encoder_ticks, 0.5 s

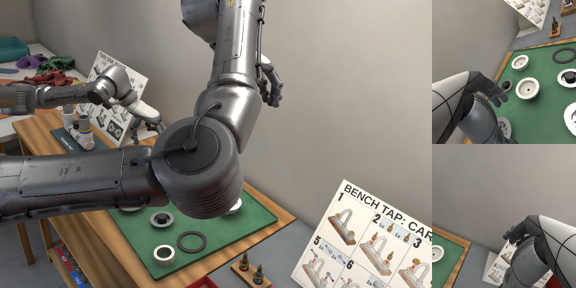R joints 88 54 -47 89 -111 95 -131, 668 -140 489, 0 0 -100, 100 0 0, 104, tips 9 -10 133, 25 112 135, 7 113 135, -11 113 131. L joints 23 55 -24 123 53 -73 18, 586 284 173, -1 0 -100, -85 53 1, 66, tips 12 -10 134, 26 -92 136, 7 -92 135, -10 -43 71. Torso joints 846. Base. Camera 239 -785 843, 42 75 -51, 88 -46 5
3054,2661,1508,3064,782,3129,558,104,9,-10,133,25,112,135,7,113,135,-11,113,131,2311,2677,1774,3453,2657,1220,2250,66,12,-10,134,26,-92,136,7,-92,135,-10,-43,71,846,0,0,2048

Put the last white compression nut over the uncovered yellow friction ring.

3054,2662,1509,3064,783,3129,558,104,9,-10,133,25,112,135,7,113,135,-11,113,131,2360,2490,1627,3478,2382,1087,2478,67,12,-9,134,26,-92,136,7,-91,136,-11,-44,71,846,0,0,2048
